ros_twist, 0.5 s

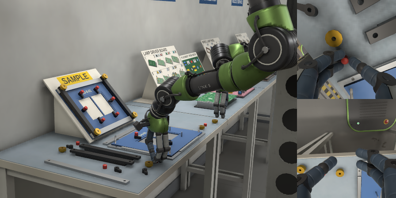R 184 -252 82, 0 0 -100, -4 100 0, 32, tips 0 -25 145, 12 24 146, -12 24 146. L 277 143 11, 0 0 -100, 84 -54 0, 6, tips 0 12 146, 12 -11 147, -12 -11 147. Base. Camera -227 1228 468, 43 -88 -22, -89 -45 3

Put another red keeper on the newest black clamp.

right_twist: {linear: {x: 0.000, y: 0.000, z: 0.000}, angular: {x: 0.00, y: 0.00, z: 0.00}}
right_gripper: {position: 0.032}
right_thumb: {thumb_x: 0.000, thumb_y: 0.000, thumb_z: 0.000}
right_index: {index_x: 0.000, index_y: 0.000, index_z: 0.000}
right_middle: {middle_x: 0.000, middle_y: 0.000, middle_z: 0.000}
left_twist: {linear: {x: 0.000, y: 0.000, z: 0.005}, angular: {x: 0.00, y: 0.00, z: 0.00}}
left_gripper: {position: 0.000}
left_thumb: {thumb_x: 0.000, thumb_y: -0.005, thumb_z: -0.003}
left_index: {index_x: 0.000, index_y: 0.003, index_z: -0.003}
left_middle: {middle_x: 0.000, middle_y: 0.003, middle_z: -0.003}
cmd_vel: {linear: {x: 0.000, y: 0.000}, angular: {z: 0.000}}
